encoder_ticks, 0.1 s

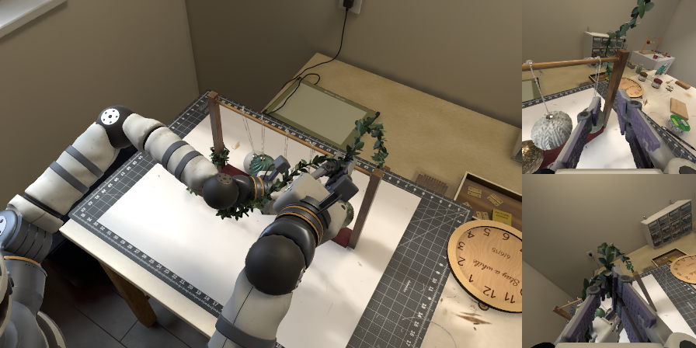R joints 131 3 107 48 97 44 30, 610 121 471, 62 74 -26, 58 -65 -49, 6. L joints 130 45 72 101 -143 -55 -87, 643 217 255, 94 3 -35, 10 -98 19, 26. Torso joints 404. Camera 408 -258 975, 13 61 -79, 98 -20 0
3538,2087,3265,2595,3153,2546,2393,6,3524,2559,2864,3194,416,1419,1059,26,404

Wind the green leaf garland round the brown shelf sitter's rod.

3534,2096,3261,2616,3143,2530,2408,0,3524,2559,2864,3194,416,1419,1059,26,404
